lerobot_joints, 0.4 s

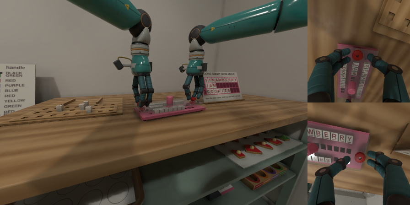R joints 104 70 -73 82 -84 89 -78, 585 -298 56, 0 0 -100, 40 -92 0, 40, tips 0 -29 145, 12 28 147, -12 28 146. L joints 129 25 -97 66 -69 78 81, 547 -61 55, 1 2 -100, 96 28 2, 39, tips 0 29 145, 12 -28 146, -12 -28 146. Torso joints 400. Base. Head -14 14. Camera 188 -22 137, 94 -23 -24, -24 -97 0
{"right_j1.pos": 103.6, "right_j2.pos": 69.9, "right_j3.pos": -72.7, "right_j4.pos": 81.7, "right_j5.pos": -84.4, "right_j6.pos": 89.3, "right_j7.pos": -78.1, "right_grip.pos": 31, "right_thumb_x.pos": 0.0, "right_thumb_y.pos": -28.8, "right_thumb_z.pos": 145.3, "right_index_x.pos": 11.5, "right_index_y.pos": 28.1, "right_index_z.pos": 146.7, "right_middle_x.pos": -11.5, "right_middle_y.pos": 27.6, "right_middle_z.pos": 146.4, "left_j1.pos": 128.7, "left_j2.pos": 24.7, "left_j3.pos": -96.6, "left_j4.pos": 66.1, "left_j5.pos": -68.7, "left_j6.pos": 78.5, "left_j7.pos": 81.0, "left_grip.pos": 31, "left_thumb_x.pos": 0.0, "left_thumb_y.pos": 28.9, "left_thumb_z.pos": 145.3, "left_index_x.pos": 11.5, "left_index_y.pos": -27.6, "left_index_z.pos": 146.4, "left_middle_x.pos": -11.5, "left_middle_y.pos": -27.7, "left_middle_z.pos": 146.3, "t1.pos": 400.1, "forward.pos": 0.0, "left.pos": 0.0, "turn_left.pos": 0.0, "pan.pos": -13.8, "tilt.pos": 14.0}

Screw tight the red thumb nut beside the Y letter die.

{"right_j1.pos": 101.8, "right_j2.pos": 69.9, "right_j3.pos": -70.0, "right_j4.pos": 81.9, "right_j5.pos": -85.6, "right_j6.pos": 90.3, "right_j7.pos": -133.3, "right_grip.pos": 24, "right_thumb_x.pos": 0.0, "right_thumb_y.pos": -23.8, "right_thumb_z.pos": 145.3, "right_index_x.pos": 11.5, "right_index_y.pos": 23.1, "right_index_z.pos": 146.7, "right_middle_x.pos": -11.5, "right_middle_y.pos": 23.6, "right_middle_z.pos": 146.4, "left_j1.pos": 131.3, "left_j2.pos": 24.5, "left_j3.pos": -101.6, "left_j4.pos": 66.4, "left_j5.pos": -64.0, "left_j6.pos": 75.9, "left_j7.pos": 134.9, "left_grip.pos": 24, "left_thumb_x.pos": 0.0, "left_thumb_y.pos": 23.2, "left_thumb_z.pos": 145.3, "left_index_x.pos": 11.5, "left_index_y.pos": -23.6, "left_index_z.pos": 146.4, "left_middle_x.pos": -11.5, "left_middle_y.pos": -23.7, "left_middle_z.pos": 146.3, "t1.pos": 400.0, "forward.pos": 0.2, "left.pos": 0.2, "turn_left.pos": 0.0, "pan.pos": -13.9, "tilt.pos": 14.0}
